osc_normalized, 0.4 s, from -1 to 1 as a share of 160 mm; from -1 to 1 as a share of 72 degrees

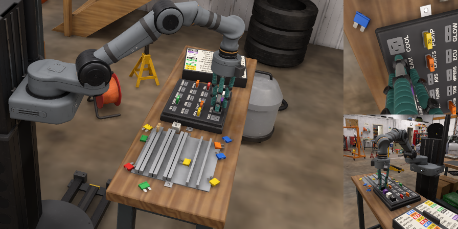R 648 125 67, 0 -4 -100, -94 -35 1, 33. Base. Camera 499 -1274 927, -1 83 -55, 99 8 11

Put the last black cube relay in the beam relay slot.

[-0.003, -0.008, -0.055, 0.000, 0.000, 0.000, 0.62, 0.000, 0.000, 0.000]
